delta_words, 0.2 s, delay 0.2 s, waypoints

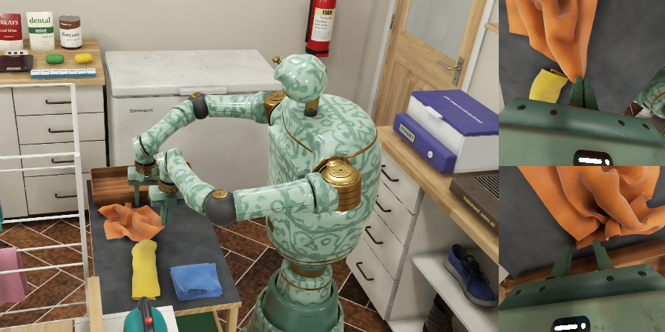R -260 1094 1610, -2 100 -2, -98 -2 -21, 40. L -172 1057 1451, -8 100 -2, 93 8 36, 2. Base. Camera 1132, 4 50 87, 100 -8 0

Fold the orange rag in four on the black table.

R down 16 near 1 tipaway 1 L tipaway 0 close 2 B500500500
